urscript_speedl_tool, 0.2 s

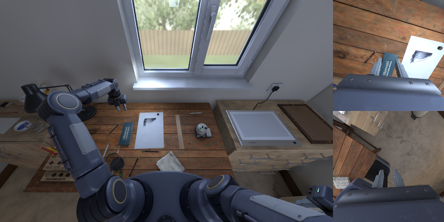R 471 496 -13, 0 100 0, 64 0 -76, 27. L -332 625 541, 0 100 -1, 99 0 16, 39. Base. Head 0 50. Camera 780, 0 77 64, 100 0 0

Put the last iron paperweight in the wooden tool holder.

speedl(in_tool([0.000, 0.000, 0.000, 0.00, 0.00, 0.00]), a=5) # right
rq_move(192) # right
speedl(in_tool([0.073, 0.241, 0.048, 0.00, 0.02, 0.19]), a=5) # left
rq_move(165) # left
set_base([0.000, 0.000, 0.00])
set_head([0.00, 0.00])
